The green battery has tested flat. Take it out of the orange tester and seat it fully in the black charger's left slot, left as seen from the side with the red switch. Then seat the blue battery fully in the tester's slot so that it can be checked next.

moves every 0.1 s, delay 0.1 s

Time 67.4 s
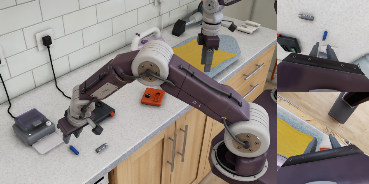C535 R570662527500600500504500400050e611565487 L441691452469589533427500431032e511591414

hold
hold
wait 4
L501504499500501500500
L501511499
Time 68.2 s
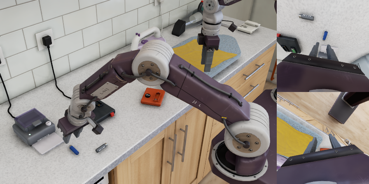C535 R570662527500600500504500400050e611565487 L441690452469589533428500431032e511591414

L500517499
L500520499
L500519499
L501515499
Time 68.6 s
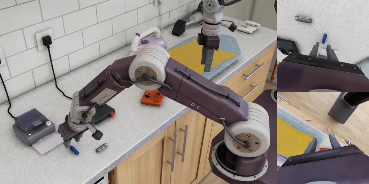C535 R570662527500600500504500400050e611565487 L441697452469589533427500432032e509596414

L502509500
L501504500
hold
hold
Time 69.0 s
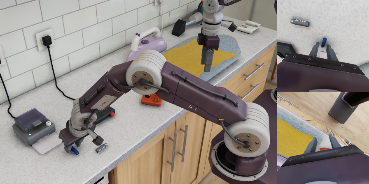C535 R570662527500600500504500400050e611565487 L441702452469589533427500432032e507599415

hold
L502499500500500500478
hold
hold
hold
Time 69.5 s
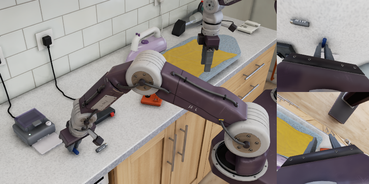C535 R570662527500600500504500400050e611565487 L441702452469589533427500432013e507599415

L501499499500500501496
L501499499500500501496
hold
hold
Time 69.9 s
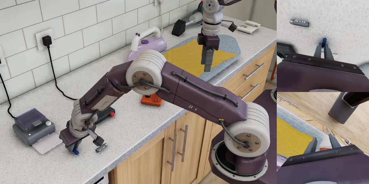C535 R570662527500600500504500400050e611565487 L441702452469589533427500432013e507599415

L501497500
L501494500
L504487502499501500500
L508481505499503500500
L517475514498506499500
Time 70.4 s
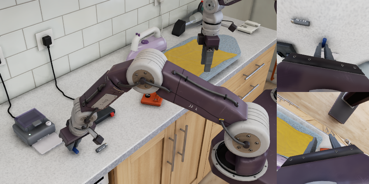C535 R570662527500600500504500400050e611565487 L441699452469589533426499432013e509595415

L526473524496510499500
L534476532494512499500
L540480537494514499500
L543484539495515499500
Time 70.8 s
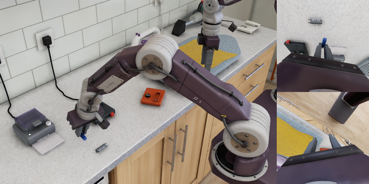C535 R570662527500600500504500400050e611565487 L452689463474591531417496444013e517587421

L543487539495515498500
L543490540495515498500
L544492540496515498500
L544494541496515498500
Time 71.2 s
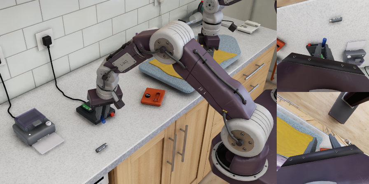C535 R570662527500600500504500400050e611565487 L470684480482594529407494463013e526583430

L544495541497515498500
L544497540497515498500
L544498540497515498500
L544498541498516498500
